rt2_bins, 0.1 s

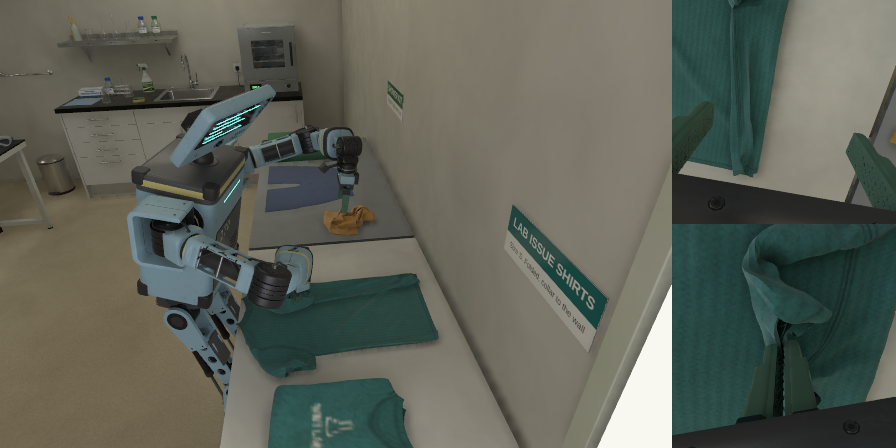R 315 -46 65, -12 20 -97, -51 83 24, 4. L 467 147 346, -13 -4 -99, -19 98 -2, 110. Base. Camera 601 -1210 1042, -10 86 -50, 99 10 -3

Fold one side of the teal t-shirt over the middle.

0 130 124 126 137 133 135 255 128 128 128 128 128 128 0 128 128 128
